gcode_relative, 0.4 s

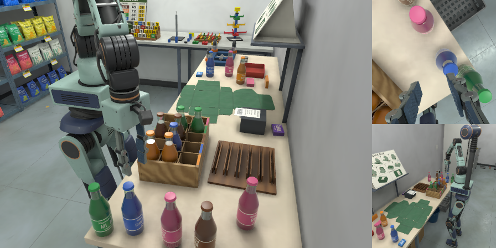R 352 -379 226, 0 1 -100, -34 -94 -1, 45. Base. Camera 617 -853 655, -22 83 -52, 97 26 0

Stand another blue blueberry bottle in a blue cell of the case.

G91 G1 X-5.4 Y-29.8 Z-8.0
